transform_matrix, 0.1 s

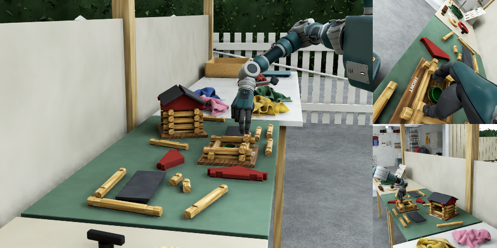R 362 -297 104, 1 1 -100, 42 91 1, 61, tips 15 9 124, 24 84 125, 6 85 126, -10 41 65, -22 39 59. Base. Camera 810 1352 524, -13 -96 -23, -99 14 -1
matrix: -0.908 0.420 0.015 0.362 0.420 0.908 0.006 -0.297 -0.011 0.011 -1.000 0.104; gripper: 0.061; thumb: 0.015 0.009 0.124; index: 0.024 0.084 0.125; middle: 0.006 0.085 0.126; ring: -0.010 0.041 0.065; little: -0.022 0.039 0.059
base: 0.000 0.000 0.000

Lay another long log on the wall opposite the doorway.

matrix: -0.820 0.572 0.016 0.388 0.572 0.820 0.012 -0.246 -0.006 0.019 -1.000 0.106; little: -0.021 0.039 0.059
